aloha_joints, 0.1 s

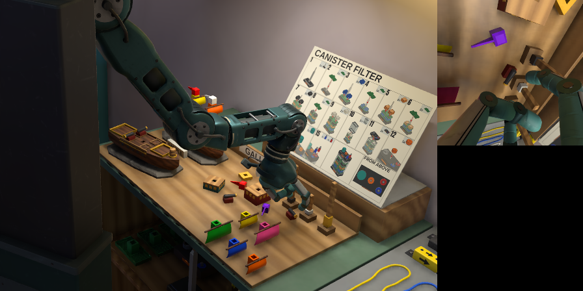R joints 38 28 61 1 -104 4, 463 -302 865, 32 -28 -91, 67 -61 42, 49, tips 0 30 106, 30 17 152, -30 17 152. Torso joints 791. Base. Camera -795 -590 1705, 82 32 -48, 39 -92 6
[0.668, 0.494, 1.068, 0.024, -1.822, 0.066, 0.33, 0.000, 0.030, 0.106, 0.030, 0.017, 0.152, -0.030, 0.017, 0.152, 0.791, 0.000, 0.000, 0.000]

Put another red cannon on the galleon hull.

[0.661, 0.509, 0.982, 0.019, -1.753, 0.081, 0.33, 0.000, 0.030, 0.106, 0.030, 0.017, 0.152, -0.031, 0.018, 0.153, 0.791, 0.000, 0.000, 0.000]
